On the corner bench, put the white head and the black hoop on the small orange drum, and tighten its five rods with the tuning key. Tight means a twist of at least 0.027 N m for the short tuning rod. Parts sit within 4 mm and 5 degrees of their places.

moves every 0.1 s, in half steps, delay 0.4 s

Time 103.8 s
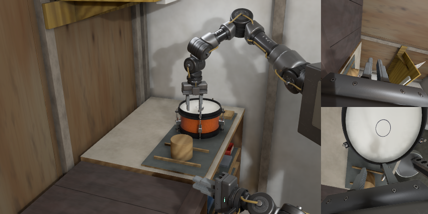C524 R537666626500600500599500510046e590571647 L525659474422502562499400501014e632672399

R452502488500492500500
R456500516498492500500
R468498534498492500500
R494500547500494500500
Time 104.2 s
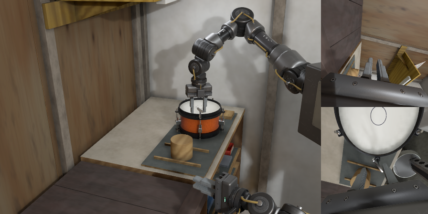C524 R540665617500600501599500516046e588569645 L525659474422502562499400501014e632672399

R512500545500494502500
R516500528
R507500509500498500500
R502500500
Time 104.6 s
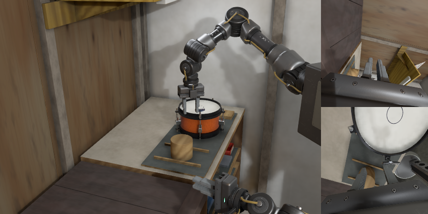C524 R531666619500600500598500521046e583569641 L525659474422502562498400501014e632672399

hold
hold
hold
R522500501500498500500
